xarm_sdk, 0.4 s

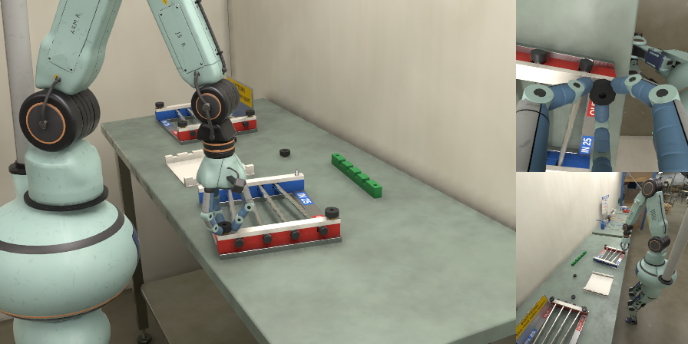R 247 -189 68, 0 -1 -100, -86 50 -1, 24, tips 0 -20 146, 17 10 145, -17 10 145. Base. Camera -149 -1251 623, 38 85 -37, 91 -42 -4
arm.set_servo_cartesian([247.3, -188.6, 68.4, -179.6, -0.3, -120.2])
arm.set_gripper_position(141)
arm.move_thumb(0.0, -19.8, 146.0)
arm.move_index(17.3, 9.7, 145.3)
arm.move_middle(-17.3, 9.6, 144.9)
base.move(0.0, 0.0, 0.0)

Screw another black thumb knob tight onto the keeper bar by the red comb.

arm.set_servo_cartesian([247.3, -188.6, 68.4, -179.7, -0.3, -119.2])
arm.set_gripper_position(143)
arm.move_thumb(0.0, -21.2, 146.1)
arm.move_index(18.5, 9.8, 145.5)
arm.move_middle(-18.7, 9.7, 145.2)
base.move(-0.2, -0.2, 0.0)
